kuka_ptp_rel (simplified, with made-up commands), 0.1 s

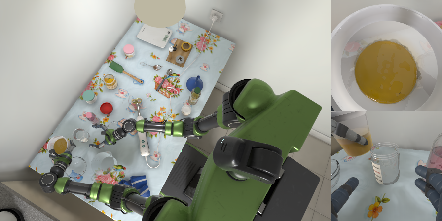R joints -32 12 77 68 -41 29, 614 186 81, 82 46 -34, 49 -87 0, 91, tips 0 -55 146, 12 53 147, -12 53 147. L joints 26 25 73 62 -98 37, 696 333 106, 69 -28 -67, -32 -94 6, 81, tips 0 50 145, 12 -48 147, -12 -47 147. Torso joints 584. Base. Camera 179 137 1264, 16 -26 -95, -80 -60 3

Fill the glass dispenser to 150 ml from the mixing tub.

R: GRIP(91.6)
L: GRIP(66.1)
